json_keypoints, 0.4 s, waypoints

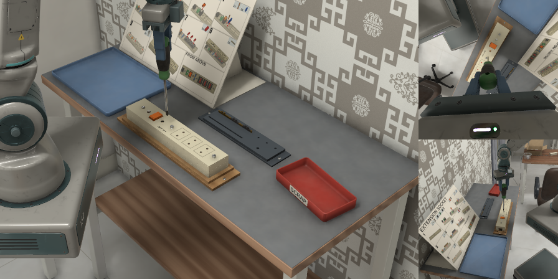R 315 280 249, 0 0 -100, 25 97 0, 31. Base. Camera 434 -976 951, -1 80 -60, 100 1 -1
{"arm": {"points": [315.7, 280.1, 369.0, 309.1, 255.4, 249.1, 321.9, 304.6, 249.0]}, "base": [0.0, 0.0, 0.000]}

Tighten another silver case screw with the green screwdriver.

{"arm": {"points": [324.3, 272.3, 367.2, 324.6, 250.3, 247.4, 322.5, 292.0, 247.0]}}
